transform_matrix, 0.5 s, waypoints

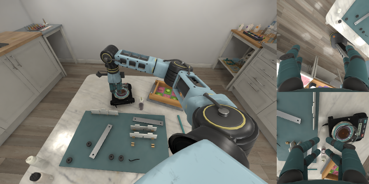R 537 -280 197, -1 0 -100, 75 -66 0, 14, tips 19 -15 131, 19 15 130, -19 14 130, -19 -14 131. L 360 371 474, 0 0 -100, -19 -98 0, 112, tips 19 66 131, 19 -66 131, -19 -66 131, -19 66 131. Base. Head -43 46. Camera 113 -55 653, 51 -48 -71, -68 -73 0
right matrix: 0.662 0.749 -0.007 0.537 0.749 -0.662 -0.005 -0.280 -0.008 -0.002 -1.000 0.197; gripper: 0.014; thumb: 0.019 -0.015 0.131; index: 0.019 0.015 0.130; middle: -0.019 0.014 0.130; ring: -0.019 -0.014 0.131
left matrix: 0.982 -0.190 0.000 0.360 -0.190 -0.982 0.002 0.371 0.000 -0.002 -1.000 0.474; gripper: 0.112; thumb: 0.019 0.066 0.131; index: 0.019 -0.066 0.131; middle: -0.019 -0.066 0.131; ring: -0.019 0.066 0.131
base: 0.000 0.000 0.000
head: -0.750 0.795

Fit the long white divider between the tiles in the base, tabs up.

right matrix: 0.730 0.683 0.002 0.568 0.683 -0.730 -0.003 -0.179 0.000 0.003 -1.000 0.141; gripper: 0.015; index: 0.019 0.016 0.130; middle: -0.019 0.015 0.131; ring: -0.019 -0.015 0.131
left matrix: 0.982 -0.190 0.001 0.359 -0.190 -0.982 0.000 0.372 0.001 0.000 -1.000 0.475
